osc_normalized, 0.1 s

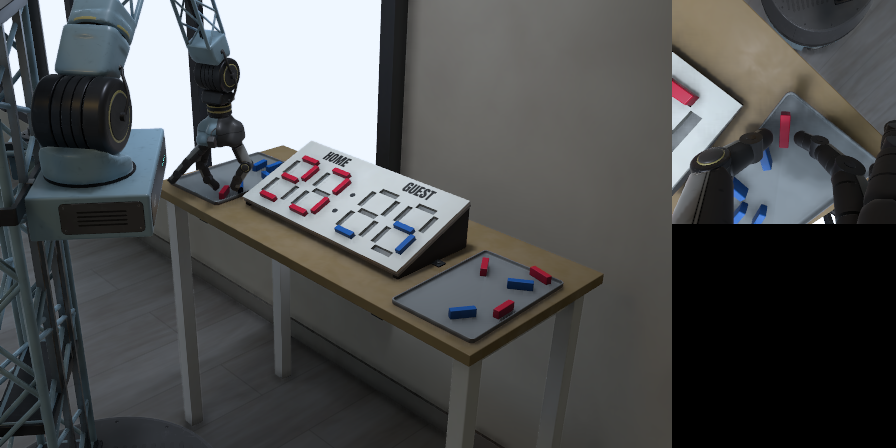R 286 505 40, 2 -1 -100, -96 28 -2, 27, tips 0 -27 176, 30 125 157, 0 24 178, -30 124 157. Base. Camera 331 -1405 822, 11 90 -43, 99 -12 1

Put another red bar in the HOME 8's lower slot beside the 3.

[0.001, -0.002, -0.013, 0.000, 0.000, 0.000, 0.76, 0.000, 0.015, 0.000, 0.000, 0.000, 0.000, 0.000, -0.014, 0.000, 0.000, 0.000, 0.000, 0.000, 0.000, 0.000]
